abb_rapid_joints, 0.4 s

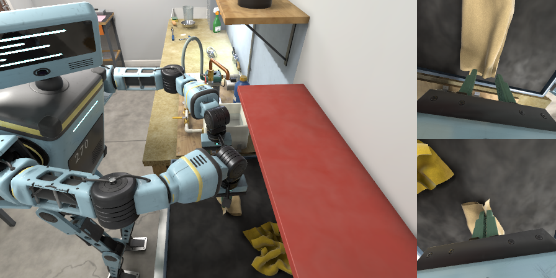R joints 112 15 -105 57 -77 82 -61, 610 -137 40, -1 0 -100, -98 -19 1, 4. L joints 106 13 -92 69 91 -88 -24, 561 62 42, 0 -1 -100, -99 -17 0, 42. Torso joints 482. Base. Camera 590 -599 746, -6 74 -67, 100 9 0
T_ROB_R: MoveAbsJ [111.5,15.4,-105.2,57.1,-77.3,82.0,-61.0], vmax, fine, tool0;
T_ROB_R: g_MoveTo 3.6;
T_ROB_L: MoveAbsJ [105.8,13.4,-92.2,69.1,90.8,-87.7,-24.4], vmax, fine, tool0;
T_ROB_L: g_MoveTo 41.7;
Set_torso [481.5];
Set_base [0.0,0.0,0.0];

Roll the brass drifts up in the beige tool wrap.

T_ROB_R: MoveAbsJ [111.5,16.0,-105.3,58.5,-77.5,81.6,-60.3], vmax, fine, tool0;
T_ROB_R: g_MoveTo 0.0;
T_ROB_L: g_MoveTo 41.6;
